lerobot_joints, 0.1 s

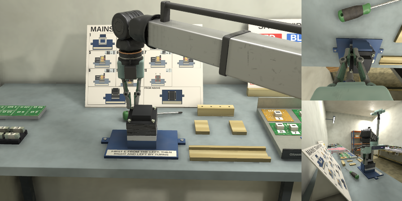R joints 43 92 197 197 0 -92 43, 676 -582 104, 0 0 -100, -100 -7 0, 9. Torso joints 608. Base. Camera 566 285 505, 6 -91 -41, -100 -6 -2
{"j1.pos": 42.9, "j2.pos": 92.2, "j3.pos": 197.5, "j4.pos": 197.5, "j5.pos": 0.0, "j6.pos": -92.1, "j7.pos": 43.3, "grip.pos": 9, "t1.pos": 608.1, "forward.pos": 0.0, "left.pos": 0.0, "turn_left.pos": 0.0}

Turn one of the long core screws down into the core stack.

{"j1.pos": 42.7, "j2.pos": 92.2, "j3.pos": 198.9, "j4.pos": 198.9, "j5.pos": 0.0, "j6.pos": -92.1, "j7.pos": 16.0, "grip.pos": 24, "t1.pos": 608.1, "forward.pos": 0.1, "left.pos": 0.0, "turn_left.pos": 0.0}
